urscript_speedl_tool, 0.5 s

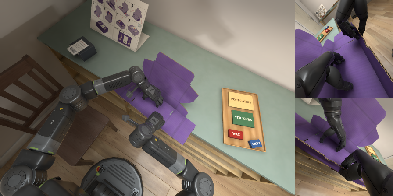R 68 746 193, 7 99 8, 62 -10 77, 0, tips 15 36 124, 22 50 125, 4 51 124, -12 50 122, -28 49 109. L 61 784 323, 0 100 -1, -88 1 47, 77, tips 15 0 125, 21 -92 126, 4 -92 125, -12 -94 121, -27 -95 107. Base. Camera 1602, 5 91 40, 100 -5 0

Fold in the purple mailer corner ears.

speedl(in_tool([-0.001, 0.000, 0.000, 0.00, 0.00, 0.00]), a=5) # right
rq_move(255) # right
set_thumb([0.000, 0.000, 0.000]) # right
set_index([0.000, 0.000, 0.000]) # right
set_middle([0.000, 0.000, 0.000]) # right
set_ring([0.000, 0.000, 0.000]) # right
set_little([0.000, 0.000, 0.000]) # right
speedl(in_tool([0.000, 0.001, -0.021, 0.00, 0.00, 0.00]), a=5) # left
rq_move(48) # left
set_thumb([0.001, 0.003, 0.000]) # left
set_index([0.000, 0.000, 0.000]) # left
set_middle([0.000, 0.000, 0.000]) # left
set_ring([0.000, 0.000, 0.000]) # left
set_little([0.000, 0.000, 0.000]) # left
set_base([0.000, 0.000, -0.002])
